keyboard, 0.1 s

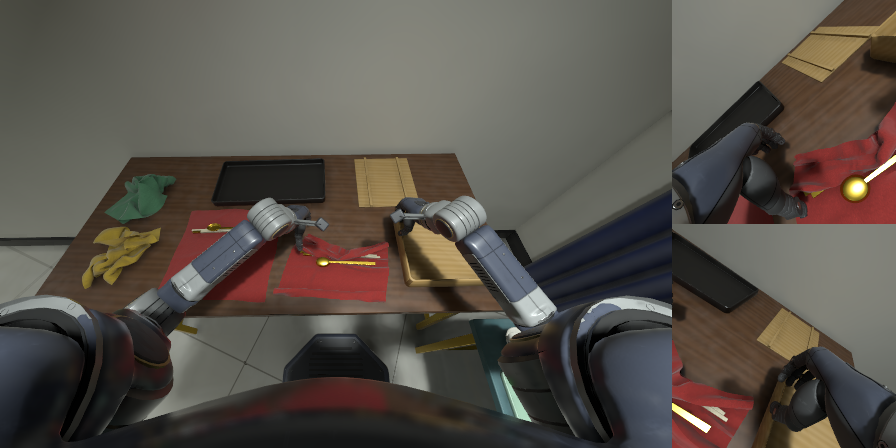R 185 551 347, -12 99 0, -4 0 100, 31, tips 16 25 124, 21 70 125, 4 72 125, -13 72 122, -27 75 110. L -100 596 349, 3 100 -8, -13 -8 -99, 87, tips 15 4 125, 21 -98 126, 4 -99 125, -13 -99 122, -28 -99 105. Base. Head 0 57. Camera 673, 0 84 54, 100 0 0

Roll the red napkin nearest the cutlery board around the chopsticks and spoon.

R> a6 f4 s1 q1 z3 ring 0 -1 0 L> d1 f3 s1 k1 e2 x16 thumb 0 -6 0 index 0 8 0 middle 0 7 0 ring 0 7 0 little -1 3 1
